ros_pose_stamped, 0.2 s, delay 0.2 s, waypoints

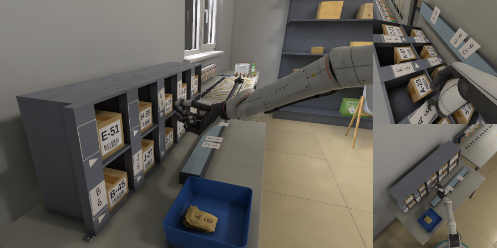R 821 -298 223, 97 22 12, 22 -51 -83, 32, tips 21 40 176, 34 93 178, 9 93 178, -14 57 94, -31 55 85. Base. Camera 357 410 485, 48 -80 -36, -85 -52 1
pose: {position: {x: 0.8206, y: -0.2985, z: 0.2234}, orientation: {x: -0.615, y: 0.248, z: -0.615, w: 0.428}}
gripper: {position: 0.0322}
thumb: {thumb_x: 0.0213, thumb_y: 0.0396, thumb_z: 0.1762}
index: {index_x: 0.0338, index_y: 0.0932, index_z: 0.1776}
middle: {middle_x: 0.0093, middle_y: 0.0929, middle_z: 0.1777}
ring: {ring_x: -0.0138, ring_y: 0.0569, ring_z: 0.0938}
little: {little_x: -0.0305, little_y: 0.0551, little_z: 0.0848}
base: {forward: 0.0000, left: 0.0000, turn_left: 0.000}

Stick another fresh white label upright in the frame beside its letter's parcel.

pose: {position: {x: 0.8246, y: -0.2956, z: 0.2271}, orientation: {x: -0.587, y: 0.159, z: -0.676, w: 0.416}}
gripper: {position: 0.0331}
thumb: {thumb_x: 0.0209, thumb_y: 0.0396, thumb_z: 0.1761}
index: {index_x: 0.0338, index_y: 0.0935, index_z: 0.1776}
middle: {middle_x: 0.0093, middle_y: 0.0920, middle_z: 0.1781}
ring: {ring_x: -0.0139, ring_y: 0.0570, ring_z: 0.0933}
little: {little_x: -0.0302, little_y: 0.0551, little_z: 0.0849}
base: {forward: -0.0002, left: 0.0008, turn_left: 0.000}
